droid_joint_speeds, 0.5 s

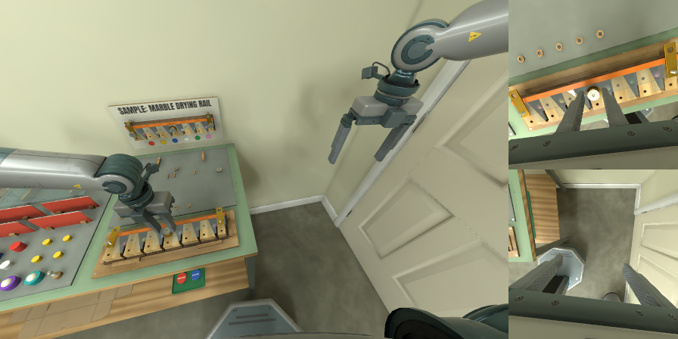R joints -26 135 29 122 -57 66 -133, 474 -321 277, 0 0 -100, 0 -100 0, 128. L joints 104 56 -120 139 -99 72 -97, 404 264 68, -1 0 -100, 1 -100 0, 38. Torso joints 727. Base. Camera 135 -6 598, 70 -5 -72, -7 -100 0

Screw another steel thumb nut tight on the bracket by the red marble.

[0.00, 0.00, 0.00, 0.00, 0.00, 0.00, 0.00, 0.00, -0.01, -0.09, 0.05, -0.62, 0.22, -0.04, 0.86, 0.71, 0.000, 0.000, 0.000, 0.000]
